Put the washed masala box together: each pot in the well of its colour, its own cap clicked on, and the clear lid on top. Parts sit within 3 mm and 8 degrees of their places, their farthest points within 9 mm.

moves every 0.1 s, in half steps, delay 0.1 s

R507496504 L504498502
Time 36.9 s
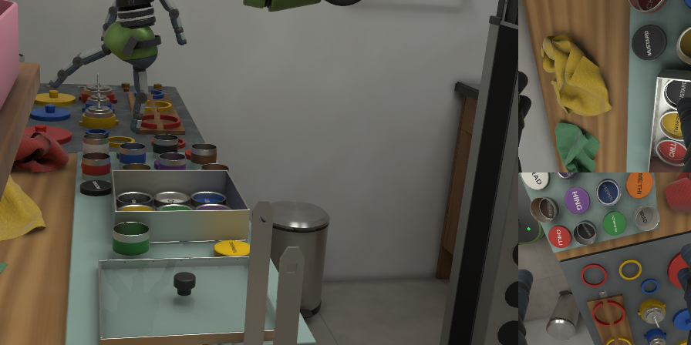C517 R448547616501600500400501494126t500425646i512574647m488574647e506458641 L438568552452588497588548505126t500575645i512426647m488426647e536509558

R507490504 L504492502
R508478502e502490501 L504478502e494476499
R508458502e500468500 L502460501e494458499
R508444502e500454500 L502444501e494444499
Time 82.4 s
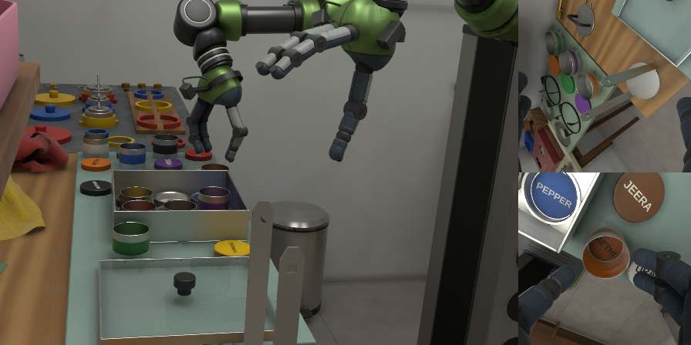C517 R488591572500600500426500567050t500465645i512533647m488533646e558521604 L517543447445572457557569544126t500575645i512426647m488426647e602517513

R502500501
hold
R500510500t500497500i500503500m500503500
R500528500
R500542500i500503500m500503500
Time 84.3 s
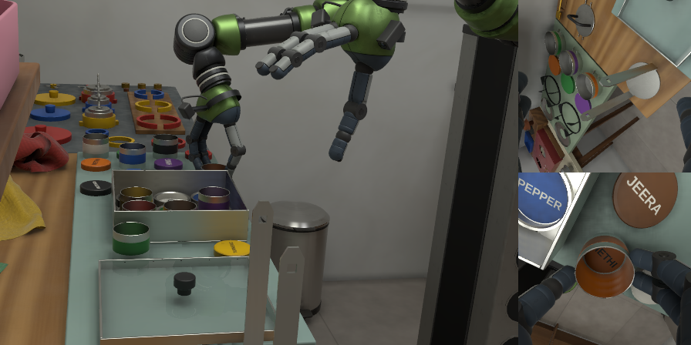C517 R488600572500600500426500567047t500467645i512530647m488531647e556521604 L517543447445572457557569544126t500575645i512426647m488426647e602517513

R503496499t500513497i500493498m500491498
R503476499
R503450499498500499500i500491498m500491498
R502416492
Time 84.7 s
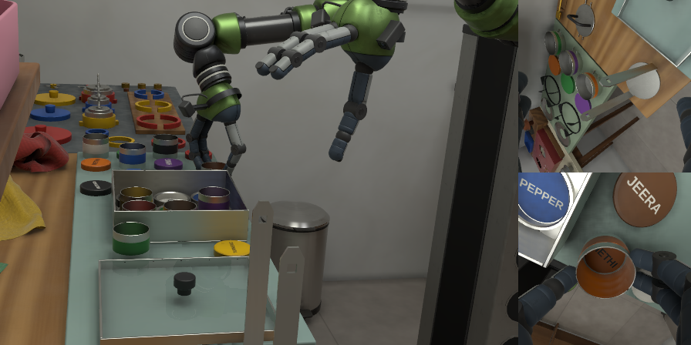C517 R488597572500600500426500567044t500469645i512530647m488531646e556521604 L517543447445572457557569544126t500575645i512426647m488426647e602517513

R504398477500496500500
R508416440500494500500
R514448405500490500500
R516478379498490499500
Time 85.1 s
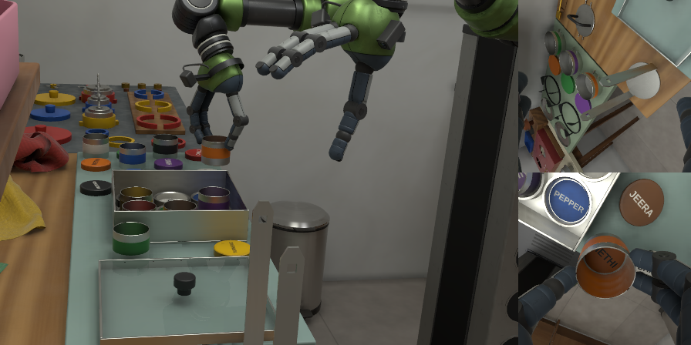C517 R488583564500600500424500565044t500469645i512530647m488531646e556521604 L517543447445572457557570544126t500575645i512426647m488426647e602517513

R517496366498490499500
R516504363498490499500
R517506361498490499500
R517506361498490499500
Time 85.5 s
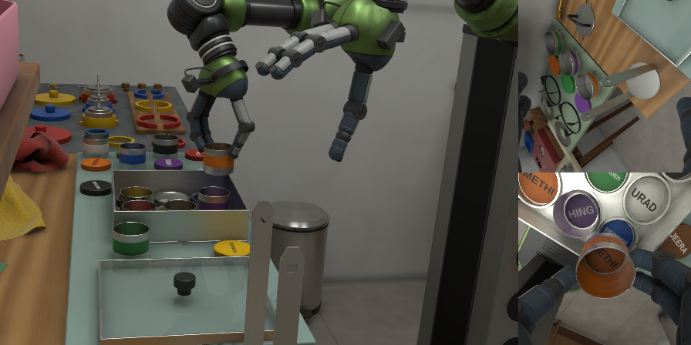C517 R490583543500600500420500560044t500469645i512530647m488531646e549521599 L517543447445572457557569544126t500575645i512426647m488426647e602517513

R517506366498490499500
R515506385
R512504411497494501500
R509502446
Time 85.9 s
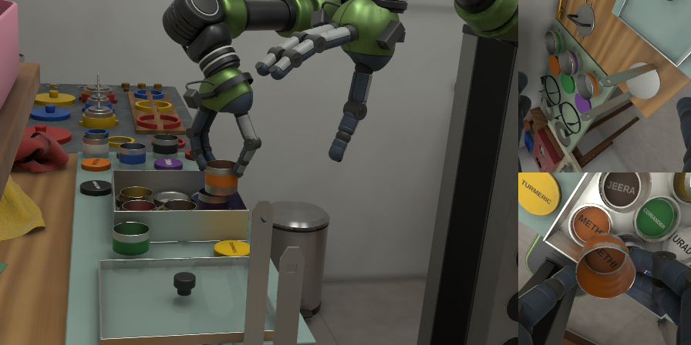C517 R493584523501600501417500556044t500469645i512530647m488531646e542519590 L517543447445572457557569544126t500575645i512426647m488426647e602517513

hold
hold
hold
R500498500
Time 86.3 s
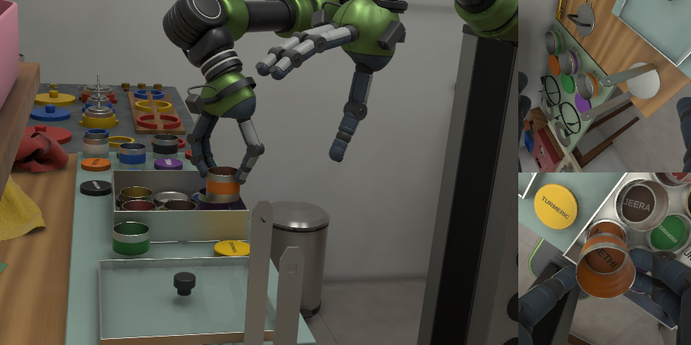C517 R493585519500600500417500556044t500469645i512530647m488531646e541519588 L517543447445572457557569544126t500575645i512426647m488426647e603517513

hold
R499512502500500500500
R497534501
R496554503502500501500
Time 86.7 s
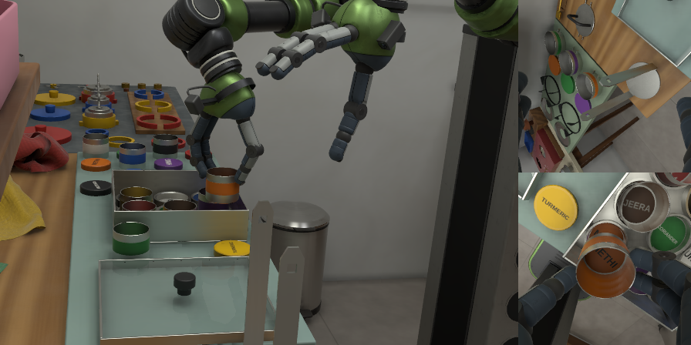C517 R493586519500600500417501556044t500469645i512530647m488531646e540518588 L517543447445572457557569544126t500575645i512426647m488426647e602517513

R499562502
R499558502
R502548501500500500500
R501534503
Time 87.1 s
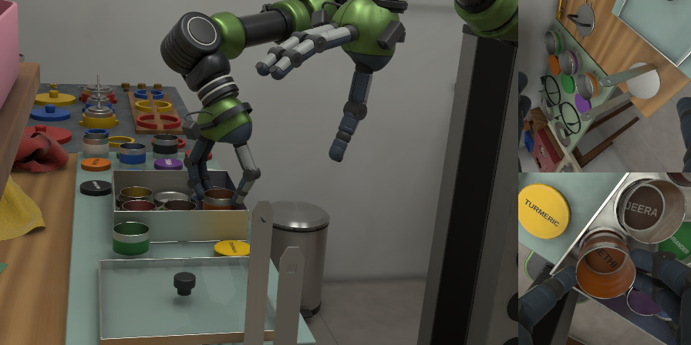C517 R492596519500600500417500556044t500469645i512530647m488531646e538518586 L517543447445572457557569544126t500575645i512426647m488426647e602517513

hold
R501508503
R502502501
hold
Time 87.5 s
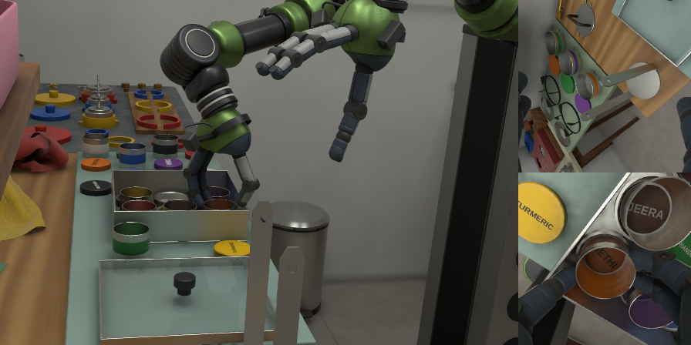C517 R492599519500600500417500556044t500469645i512530647m488531646e538517586 L517543447445572457557569544126t500575645i512426647m488426647e602517513

hold
R499498502t500508499i500493499m500493499
Rt500503500i500498500m500498500
R498498504t500499500i500501500m500501500
Rt500498500i500502500m500502500
R499492502i500502500m500502500
R502482501
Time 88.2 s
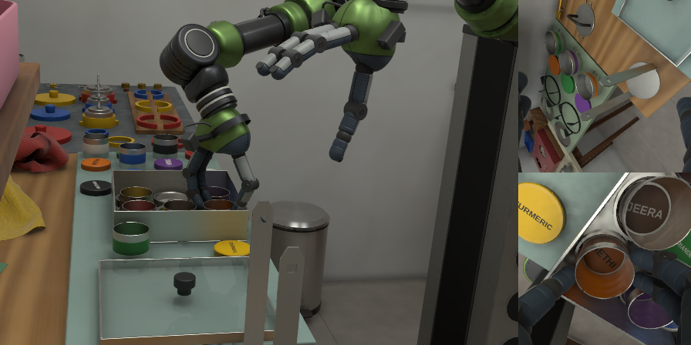C517 R492599520501600500417500555047t500467645i512531647m488532647e537517586 L517543447445572457557569544126t500575645i512426647m488426647e602517513

R502468501
R502458505500498500500
R495464525500492500500i500502500
R486478550500484500500
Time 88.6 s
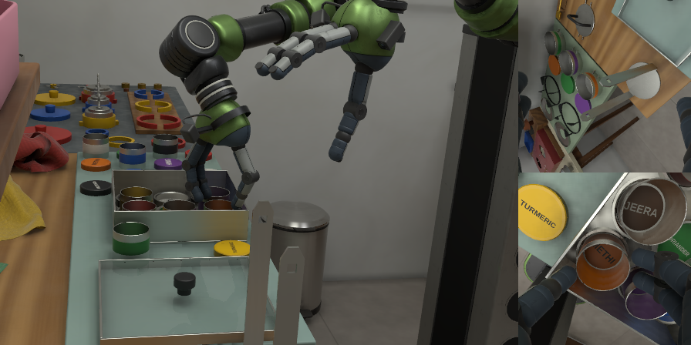C517 R492594520500600500417500555049t500466645i512532647m488533647e539518587 L517543447445572457557569544126t500575645i512426647m488426647e602517513

R476490581500470500500t500499500
R466496603500460500500
R460498615499454502500
R451498614499452506500
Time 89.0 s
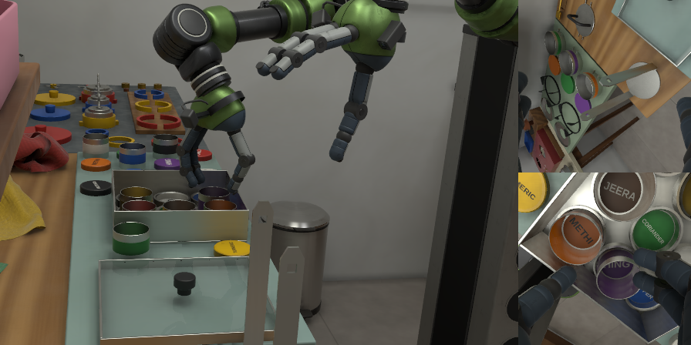C517 R488592530500600500410500544050t500466645i512533647m488533647e539518590 L517543447445572457557569544126t500575645i512426647m488426647e602517513

R438494605497456514500
R426492594495458522500
R420488584494460528500
R420488579497460530500
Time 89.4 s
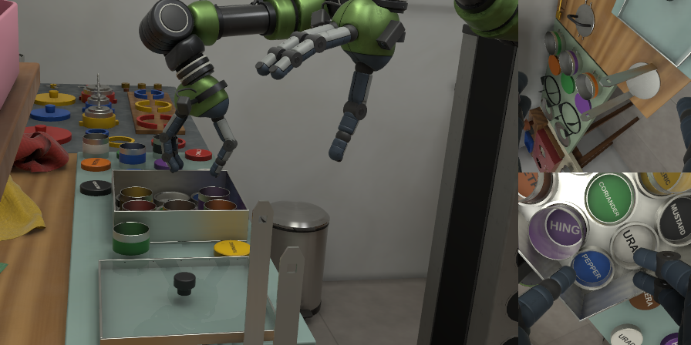C517 R479591547494600497402495520050t500466645i512533647m488533647e539519594 L517543447445572457557569544126t500575645i512426647m488426647e602517513

R424488579500458530500
R431490580503458527500
R440492584506456522500
R449494584511454517500
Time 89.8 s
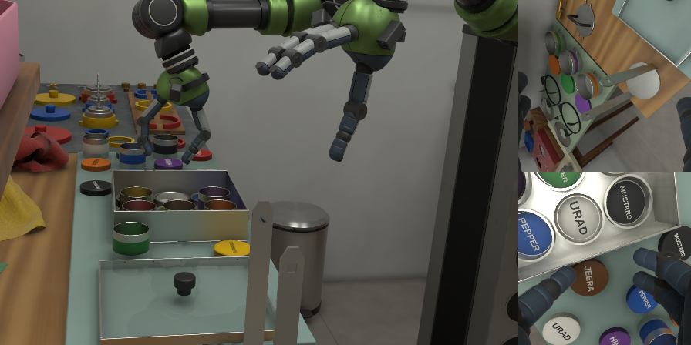C517 R464589562479597491403478494050t500466645i512533647m488533647e539519597 L517543447445572457557569544126t500575645i512426647m488426647e603517513

R459496587514452512500
R467496589516452509500
R477498595517454502500
R487500598518454496500
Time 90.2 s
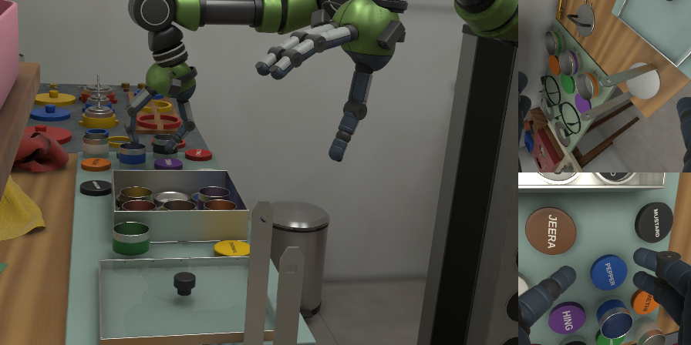C517 R457589576474596492410473467050t500466645i512533647m488533647e538519599 L517543447445572457557569544126t500575645i512426647m488426647e603517513

R497504601519456490500
R506506606518456485500
R514508611516458479500
R521508615516460475500
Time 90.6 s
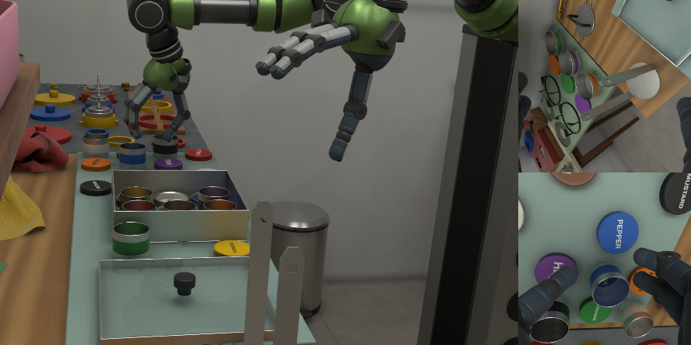C517 R457590593482598495420482443050t500466645i512533647m488533647e537519601 L517543447445572457557569544126t500575645i512426647m488426647e603517513

R523508620513462473500
R519506623510462474500
R509504608506466481500
R498502586504472489500
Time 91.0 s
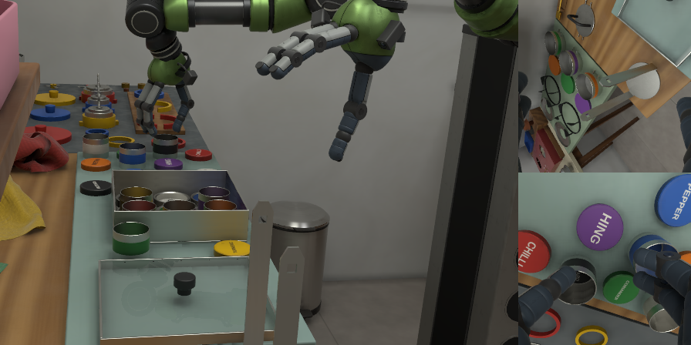C517 R460591612497600498433497426050t500466645i512533647m488533647e535519604 L517543447445572457557569544126t500575645i512426647m488426647e603517513

R495500554
R496498528503492499500
hold
hold
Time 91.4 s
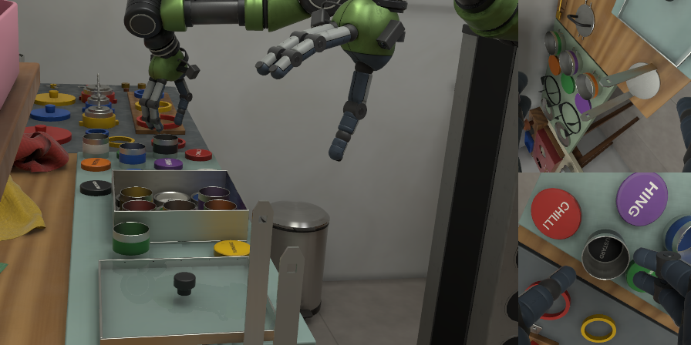C517 R460591621501600499440500420050t500466645i512533647m488533647e533518605 L517543447445572457557569544126t500575645i512426647m488426647e603517513

hold
hold
R502520496t500497501i500503500m500504500
R502538496
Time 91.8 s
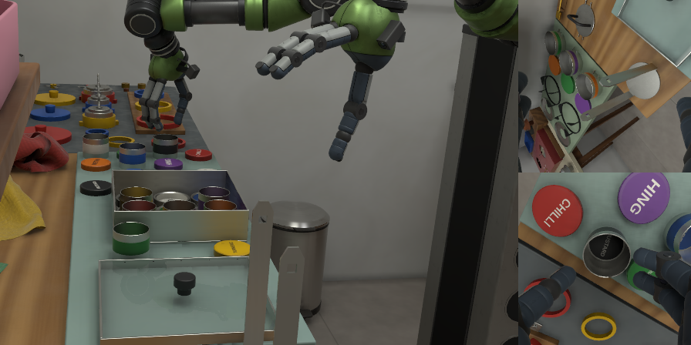C517 R460591621500600500440500420050t500466645i512533647m488533647e533518605 L517543447445572457557569544126t500575645i512426647m488426647e603517513

R502548496
R501544498t500499500
R501530498501500503500
hold
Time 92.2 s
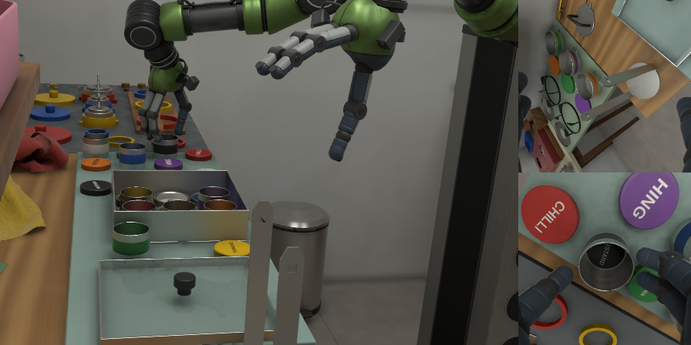C517 R460599621501600500440500420056t500463646i512536647m488536647e531518605 L517543447445572457557569544126t500575645i512426647m488426647e603517513

hold
hold
hold
Rt500505500i500496500m500496500
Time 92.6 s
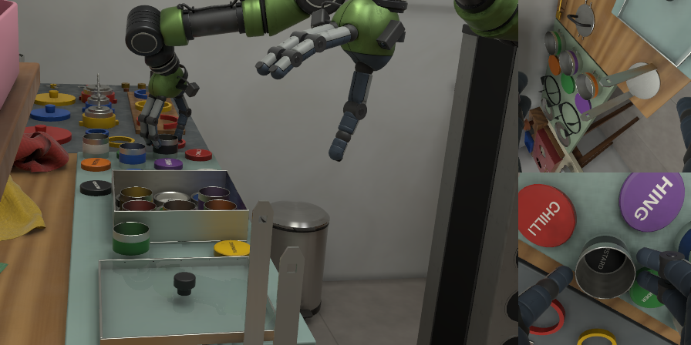C517 R460600621500600500440500420056t500463646i512536647m488536647e532518605 L517543447445572457557569544126t500575645i512426647m488426647e603517513

Ri500495500m500495500
Rt500505500i500495500m500495500
Rt500505500i500495500m500495500
Rt500506500i500495500m500495500
Rt500501500i500499500m500499500
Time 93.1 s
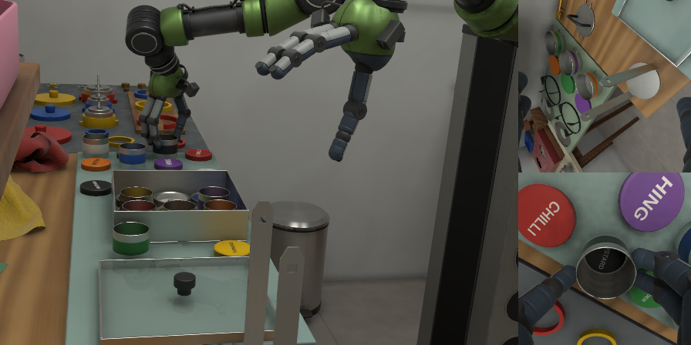C517 R460600621500600500440500420046t500468646i512531647m488531647e532518605 L517543447445572457557569544126t500575645i512426647m488426647e603517513

Rt500505498i500496499m500497499
Rt500509497i500493498m500493498
R502494501t500512497i500491498m500491498
R502474496500498500500
R502452492500496500500i500491498m500491498
